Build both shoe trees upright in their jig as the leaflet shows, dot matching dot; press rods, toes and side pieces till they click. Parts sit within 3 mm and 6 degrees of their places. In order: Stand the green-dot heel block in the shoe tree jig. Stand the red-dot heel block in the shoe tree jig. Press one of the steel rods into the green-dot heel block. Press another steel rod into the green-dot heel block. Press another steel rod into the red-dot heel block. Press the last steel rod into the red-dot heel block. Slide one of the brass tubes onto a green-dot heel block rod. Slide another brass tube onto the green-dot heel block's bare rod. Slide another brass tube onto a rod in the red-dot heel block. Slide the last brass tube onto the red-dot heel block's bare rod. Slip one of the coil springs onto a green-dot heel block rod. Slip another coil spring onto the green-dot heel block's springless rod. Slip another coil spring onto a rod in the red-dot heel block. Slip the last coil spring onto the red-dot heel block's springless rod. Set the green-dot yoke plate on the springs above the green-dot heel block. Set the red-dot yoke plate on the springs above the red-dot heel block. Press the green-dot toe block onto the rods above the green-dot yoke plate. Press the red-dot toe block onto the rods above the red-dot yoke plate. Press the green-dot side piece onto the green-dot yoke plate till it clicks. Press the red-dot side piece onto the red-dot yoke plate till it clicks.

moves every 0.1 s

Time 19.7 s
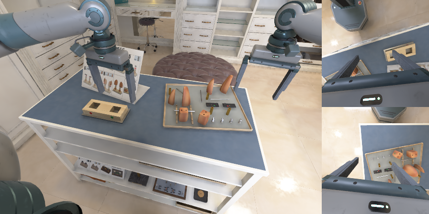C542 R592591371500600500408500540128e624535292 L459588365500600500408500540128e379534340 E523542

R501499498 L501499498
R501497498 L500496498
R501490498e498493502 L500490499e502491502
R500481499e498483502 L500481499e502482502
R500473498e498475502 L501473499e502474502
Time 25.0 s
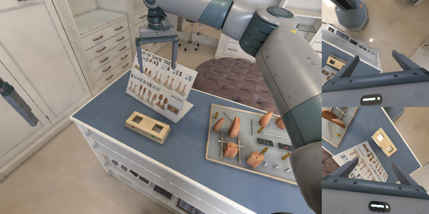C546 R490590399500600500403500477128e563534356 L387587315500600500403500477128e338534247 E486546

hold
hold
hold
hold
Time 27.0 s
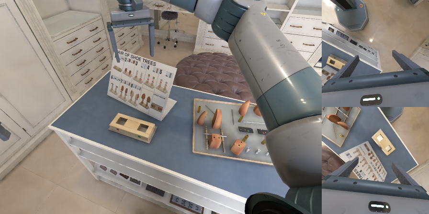C546 R475577397500600500405500468128e549528360 L380587305500600500405500468128e337534232 E481546

hold
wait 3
R501500499500500501500
R499501500501500502500
R497501501502500504500
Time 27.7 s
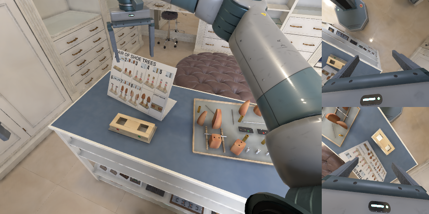C546 R474577397499600501405499468128e550528360 L380587305500600500405500468128e337534232 E481546

R495501502502501505500e504501500
R494501502502501507500
R492501502503501508500
R490501503503501510500
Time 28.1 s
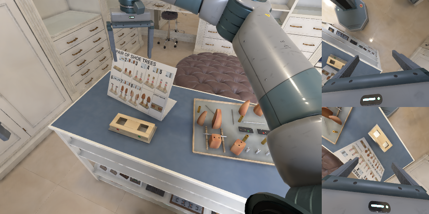C546 R471578399490599504405492469128e553529360 L380587305500600500405500468128e337534232 E481546

R488500504504501511500
R486498503504501512500e512506501
R484497503504501514500e513505501
R483495502504501515500e515507501
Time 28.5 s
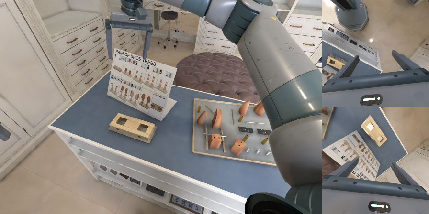C546 R465577400476597509407479469128e558530360 L380587305500600500405500468128e337534232 E481546

R482493501504501517500e518509501
R481490501504501518500e518510501
R481487501505501519500e521511500
R482483501506501521500e523512500
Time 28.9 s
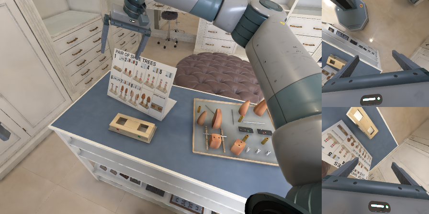C546 R458574401455588515413461469128e565533360 L380587305500600500405500468128e337534232 E481546

R483480502508499521500e525513499
R485477505512497522500
R488473510517495521500
R493469515524494520500
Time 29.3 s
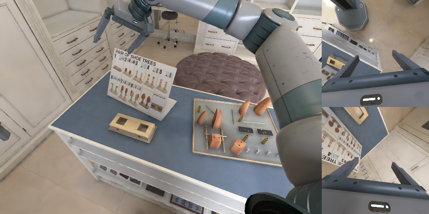C546 R452565404434570526427446458128e574538360 L380587305500600500405500468128e337534232 E481546

R497465518531492517500
R501463517536491515500
R503460513538490512500
R506459508540490510500
